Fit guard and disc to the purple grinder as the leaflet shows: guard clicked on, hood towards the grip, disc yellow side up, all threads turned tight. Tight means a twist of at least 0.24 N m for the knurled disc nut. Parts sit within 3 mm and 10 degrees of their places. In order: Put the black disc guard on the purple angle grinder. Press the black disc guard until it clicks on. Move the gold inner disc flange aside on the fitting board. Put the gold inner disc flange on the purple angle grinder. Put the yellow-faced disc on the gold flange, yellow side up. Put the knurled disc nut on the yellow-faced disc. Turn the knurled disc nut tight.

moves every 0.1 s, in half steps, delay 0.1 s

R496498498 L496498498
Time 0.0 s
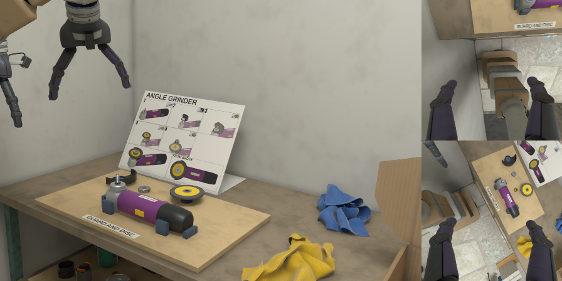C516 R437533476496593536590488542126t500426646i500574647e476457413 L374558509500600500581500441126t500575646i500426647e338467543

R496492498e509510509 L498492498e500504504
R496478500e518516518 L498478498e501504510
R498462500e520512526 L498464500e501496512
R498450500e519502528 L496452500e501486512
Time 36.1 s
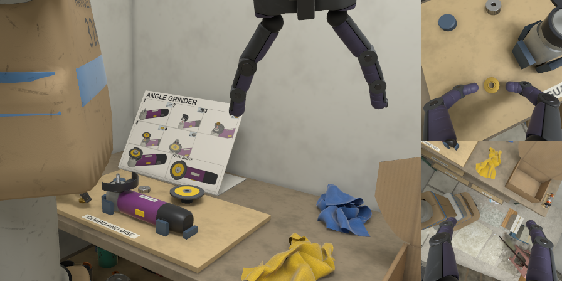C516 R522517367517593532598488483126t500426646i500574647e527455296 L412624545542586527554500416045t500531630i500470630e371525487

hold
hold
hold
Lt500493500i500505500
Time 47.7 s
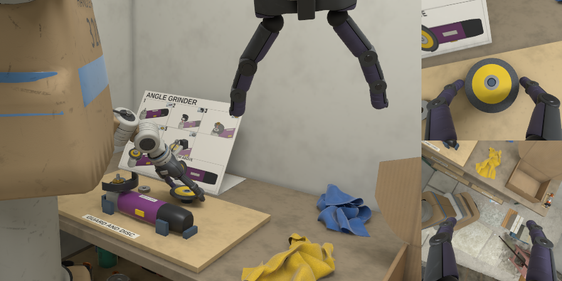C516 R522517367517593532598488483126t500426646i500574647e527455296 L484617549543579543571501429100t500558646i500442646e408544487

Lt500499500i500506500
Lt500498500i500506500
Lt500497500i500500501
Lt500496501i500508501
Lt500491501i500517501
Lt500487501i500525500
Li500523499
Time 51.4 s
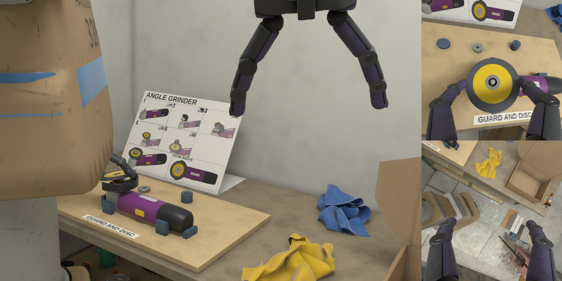C516 R522517367517593532598488483126t500426646i500574647e527455296 L437601534549577540580479444093t500556646i500447647e369535462

L498508498
L500504498
hold
L500500498
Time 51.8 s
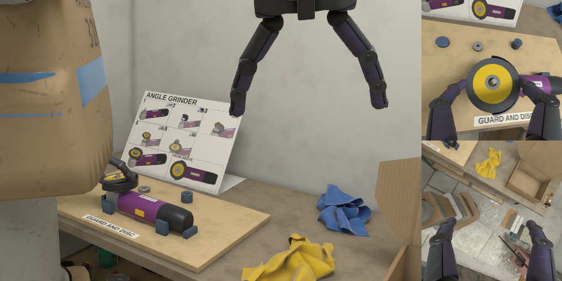C516 R522517367517593532598488483126t500426646i500574647e527455296 L437602534549577540580479444093t500556646i500447647e370536462

hold
hold
L498496498t500487501i500520499
L498494498t500494500i500509500
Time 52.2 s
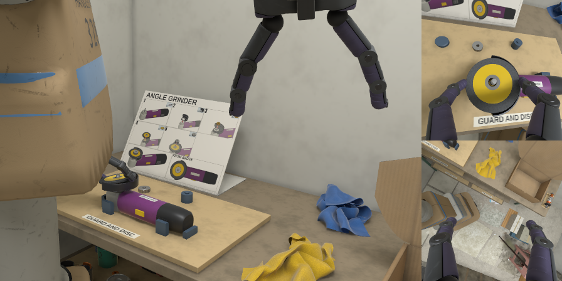C516 R522517367517593532598488483126t500426646i500574647e527455296 L437603534549577540580479444093t500556646i500447647e370536462

L500482498t500501500i500499500
L500472498t500503500i500498500
L498468498t500504500i500496500
L498470498t500506500i500493500
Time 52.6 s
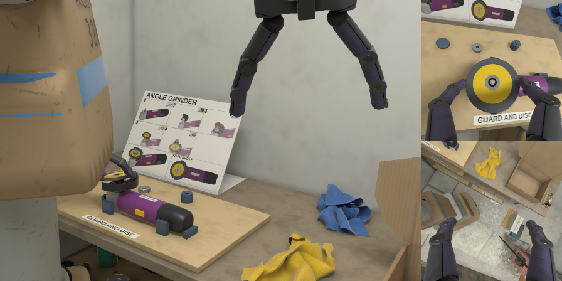C516 R522517367517593532598488483126t500426646i500574647e527455296 L437600534549578540580479444097t500558646i500445647e369535462

L498480498t500504500
hold
hold
Lt500499500
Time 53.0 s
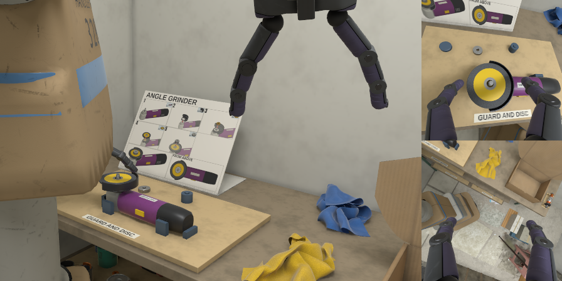C516 R522517367517593532598488483126t500426646i500574647e527455296 L437596534549577540580479444108t500563646i500439647e368534462

L500498500t500491500i500506500
L505494508500500502500t500487500i500512500
L510490519498498504500i500512500
L515490533497496508500t500494500i500511500
L518494545495496512500t500496500i500512494
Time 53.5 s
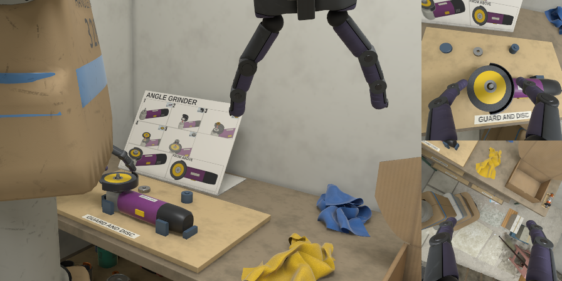C516 R522517367517593532598488483126t500426646i500574647e527455296 L438595537547579540581480445085t500551646i500450647e370534468

L523510552495496514500t500496500i500512491
L525528554495494516500t500494498i500513485
L525536556495494516500t500492494i500510489e573524552
L523538554495494516500t500491491i500503493e584530541
